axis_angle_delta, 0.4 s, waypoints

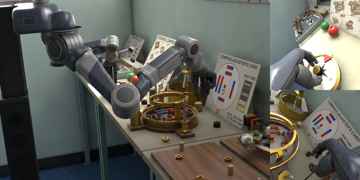R 573 -249 150, 0 -1 -100, 81 58 0, 21, tips 15 29 124, 23 65 126, 6 65 125, -10 40 66, -22 39 60. L 389 437 85, 0 -1 -100, -7 -100 1, 37, tips 15 -20 124, 23 -73 125, 6 -73 125, -10 -41 66, -22 -39 60. Base. Camera -53 -1599 588, 25 93 -26, 96 -28 -6

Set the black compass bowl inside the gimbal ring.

right position: 0.0 0.0 0.0; gripper: 2.1; thumb: 0.0 0.0 0.0; index: 0.0 0.0 0.0; ring: 0.0 0.0 0.0; little: 0.0 0.0 0.0
left position: 0.0 0.0 -1.1; rotation: 0.57 -0.29 -0.77 0.4; gripper: 3.7; thumb: 0.0 0.0 0.0; index: 0.0 0.0 0.0; middle: 0.0 0.0 -0.1; ring: 0.0 0.0 0.0; little: 0.0 0.0 0.0
base: 0.0 0.0 0.0
